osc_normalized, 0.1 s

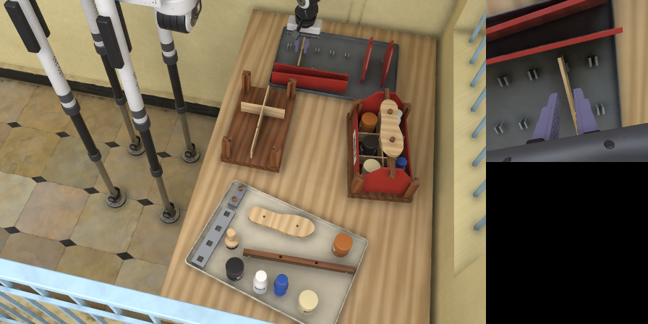R 607 187 85, 1 0 -100, -100 0 -1, 19. Base. Camera 678 -1031 1279, -12 51 -85, 97 22 0

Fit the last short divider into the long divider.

[0.000, 0.001, -0.085, 0.000, 0.000, 0.000, 0.65, 0.000, 0.000, 0.000]
